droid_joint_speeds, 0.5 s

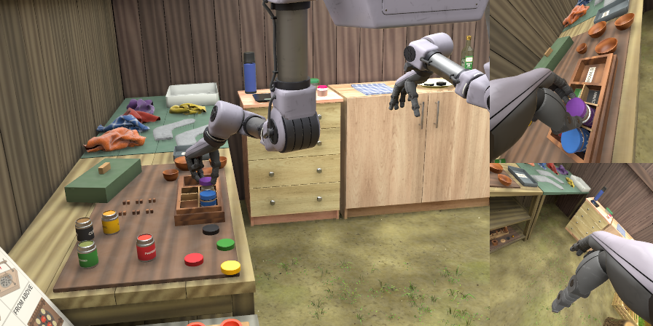R joints -9 16 120 12 -74 9, 430 -330 245, 0 0 -100, 100 0 0, 96, tips 15 -12 123, 26 105 124, 5 106 125, -16 106 122, -40 102 103. L joints -1 -2 87 -25 -55 39, 465 307 111, 0 0 -100, -86 -52 0, 35, tips 15 -21 124, 23 -72 125, 5 -71 125, -12 -42 57, -28 -39 51. Torso joints 661. Base. Camera -873 622 600, 90 -29 -31, -32 -95 -5

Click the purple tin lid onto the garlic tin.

[0.00, 0.00, 0.00, 0.00, 0.00, 0.00, 0.00, 0.000, 0.000, 0.000, 0.000, 0.000, 0.000, 0.000, 0.000, 0.000, 0.000, 0.000, 0.000, 0.000, 0.000, 0.000, 0.00, 0.02, -0.11, 0.00, 0.11, 0.07, 0.79, 0.000, 0.000, 0.000, 0.000, 0.000, 0.000, 0.000, 0.000, 0.000, 0.000, 0.000, 0.000, 0.000, 0.000, 0.000, 0.000, 0.000, 0.000, 0.000]
